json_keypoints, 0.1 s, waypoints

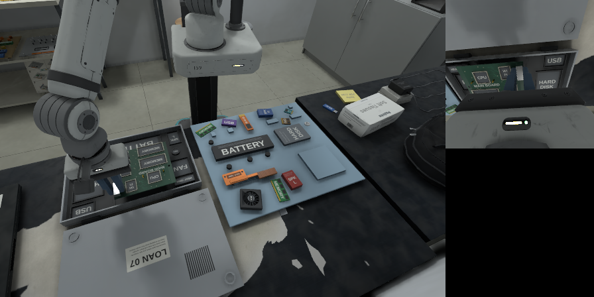R 634 -285 64, 0 0 -100, 19 -98 0, 13. Base. Camera 942 -92 536, -64 13 -76, 17 99 3
{"arm": {"points": [633.3, -285.6, 184.1, 630.7, -269.0, 64.2, 637.1, -301.5, 64.1]}, "base": [0.0, 0.0, 0.000]}

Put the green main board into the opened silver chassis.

{"arm": {"points": [632.0, -297.7, 177.4, 630.9, -288.0, 57.4, 634.6, -307.8, 57.4]}}
